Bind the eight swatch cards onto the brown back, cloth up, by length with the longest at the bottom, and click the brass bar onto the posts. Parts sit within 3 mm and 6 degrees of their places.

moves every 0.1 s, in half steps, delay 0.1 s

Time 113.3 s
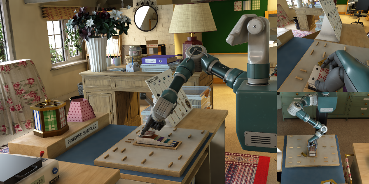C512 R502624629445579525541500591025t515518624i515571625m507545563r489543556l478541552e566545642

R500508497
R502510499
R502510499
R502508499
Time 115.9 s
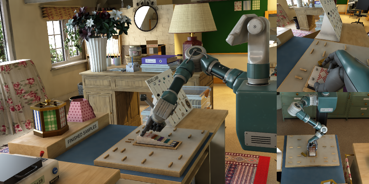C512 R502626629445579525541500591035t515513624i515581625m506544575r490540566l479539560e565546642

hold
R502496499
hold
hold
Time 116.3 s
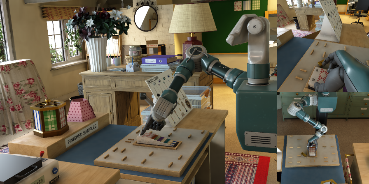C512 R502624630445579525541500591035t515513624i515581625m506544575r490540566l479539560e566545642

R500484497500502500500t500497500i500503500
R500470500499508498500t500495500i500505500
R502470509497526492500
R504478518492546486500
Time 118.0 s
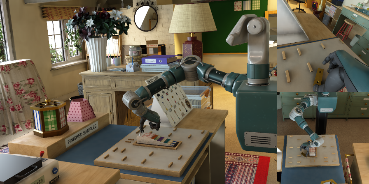C512 R508630649490594533595499530042t515508624i515586625m506544575r490540566l479539560e560556641

R499518498
R499522498
R500518497
R500514497500500500500
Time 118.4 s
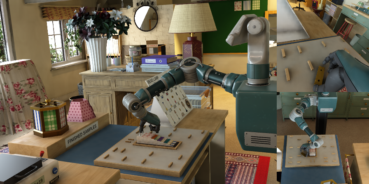C512 R507634649490594532596500530042t515508624i515586625m506544575r490540566l479539560e560558641

R500512497
hold
hold
hold
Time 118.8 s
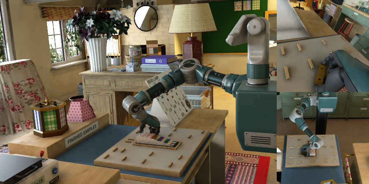C512 R507636648490594532596500530042t515508624i515586625m506544575r490540566l479539560e559560641

R502500499t500506500i500495500
hold
R504500499i500495500
R504498499502502499500t500499500i500499500
Rt500509500i500491500m500500499r500501499l500500499
Rt501519498i502481498m500500497r500500497l500500497
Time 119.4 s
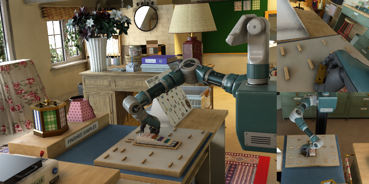C512 R508636649490594532596500529037t515511624i515582625m506544575r490540566l479539560e559560641

Rt502527496i503474495l501500497
Rm500500497r500500497
Rt502528495i502473494m500500497r500500497l501501498
Rm500500497l501500498
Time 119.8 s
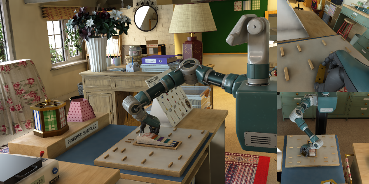C512 R508637649491594532596499529034t515513624i516580626m507544571r490540563l479539557e559560641

Rm500500497r500500497l500500498
R502486499m500500497r500500497l500500498
R500470497
R502448496500498500500m500500497r499501498l500501498
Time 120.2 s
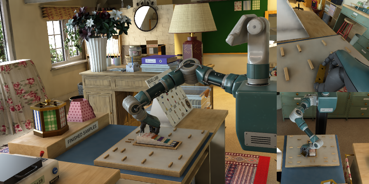C512 R508636649491594532596499529034t515512625i515579625m507544568r491540559l479540554e559559641

R500434490500492500500
R496432472501470502500m500500497l500501498
R493442452500446503500m500501498r500501499
R491464443500432503500e523456500
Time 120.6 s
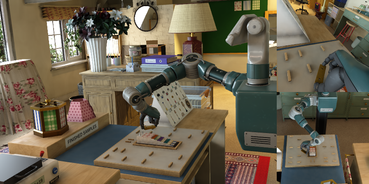C512 R507624647487594531592500538034t515512625i515579625m507544564r490541557l478541552e562552642

R490486442500430503500
R489502445500438503500r500501499l500501500
R490504452500450503500
R493506465498466501500
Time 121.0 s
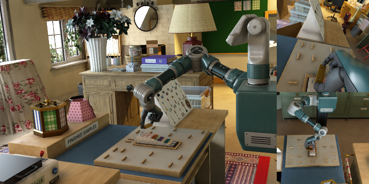C512 R504619634472594521564502577035t515512625i515579625m507545563r490541557l478541551e566545642

R496508475498480501500
R499506486500492500500
R501502494500498500500
hold
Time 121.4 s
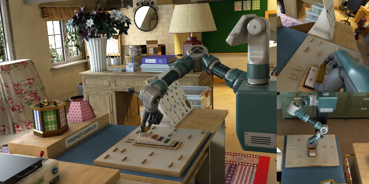C512 R503621629468594515549503587035t515512625i515579625m507545563r490542556l478542551e567545642

hold
R487500503503498500500
R473502508504496499500
R472506507504496499500
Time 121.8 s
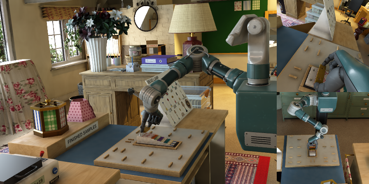C512 R502621629468594515548503588035t515512625i515579625m507545563r490542556l478542551e566545642

R481508505
R491504502502498499500
hold
hold
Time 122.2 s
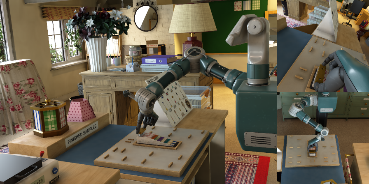C512 R497623631469594516546500589035t515512625i515579625m507545563r490542556l478542551e564547640

R503498498501500502500
R502502499
R500506497
R500508497t501528494r500501500
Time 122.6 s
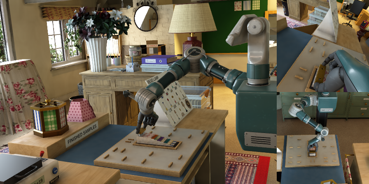C512 R497623631468593516546500589035t515512625i515579625m507545563r490542556l478542551e564547640

R500508497
R502508496
R502508496
hold
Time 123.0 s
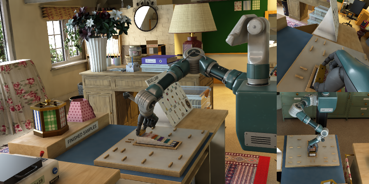C512 R497625631468593516546500589034t515513624i515580625m507545563r490543556l478542551e563548640

R502498499
hold
hold
hold
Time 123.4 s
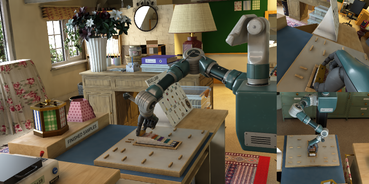C512 R497626631468593516546500589034t515513624i515580625m507545563r490543556l478542551e563548640

Rt500514498i501486498
Rt501500500i500499500
Rt500499500i500501500
Rt500499500i500502500
Rt500499500i500502500
Rt500498500i500502500
Rt500495500i501505500m500499504r500499502l501498502
Rt500497500i501503500m500498507r500498506l500499503
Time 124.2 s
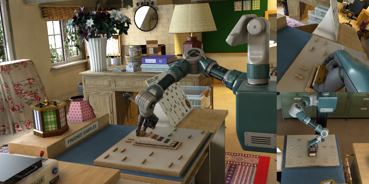C512 R497626631468593516546500589039t515510624i514583625m507545563r490543556l478542551e563548640

Rt500499500m500498507r500499505l501498505
Rm500500506r500499503l500499504
R500498497m500501504r500500502
Rm500501503r500500502l500500502
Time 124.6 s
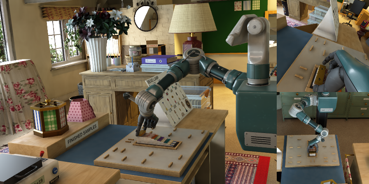C512 R497626631468593516546500589042t515507624i515586625m507543571r490541562l479540556e563548640

R500496497r500500502
Rr500500502l500500502
R503496498r500500502
hold
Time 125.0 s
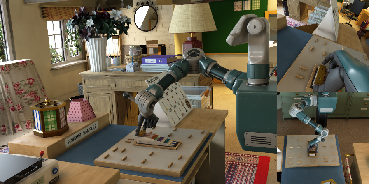C512 R497625631468593516546500589043t515507624i515586625m507544574r490541564l478540558e563548640

R500498497r500499501
Rr500499501l501499501
hold
R503492498501500502500
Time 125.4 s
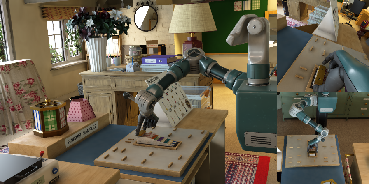C512 R497625631468593516546500589043t515507624i515586625m507544574r490540566l478539559e563548640

R503482498504500505500
R503478495508500514500
R505484493514500524500
R507490492515500529500
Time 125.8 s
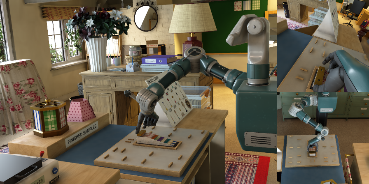C512 R497622631464591519546500589043t515507624i515586625m507544574r490540566l479539560e564546640

R505494493511500524500e500494497
R503498495507500515500
R502498496505500506500
hold
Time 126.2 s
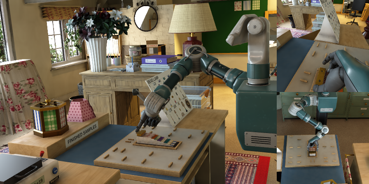C512 R498620630449582526546500589043t515507624i515586625m507544574r490540566l479539560e565545640

hold
hold
Rt504503501i500504500m500500502
Rt530519499i501519497m499499515r500500505l500500501
Rt551543487i505532491m497528546r498510535l499500513
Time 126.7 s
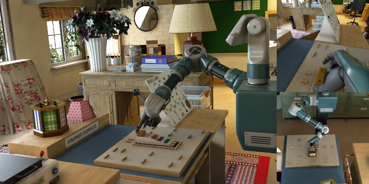C512 R498620630448581527546500589042t518509625i515588625m506544575r490540566l479539560e564545640

Rt550564468i508544479m497581544r493552554l492522540
Rt520573455i509536478m499602514r493596530l483564537
Rt489559461i507522483m501577486r495589501l480578513
Rt480534477i504511490r499550482l484560487
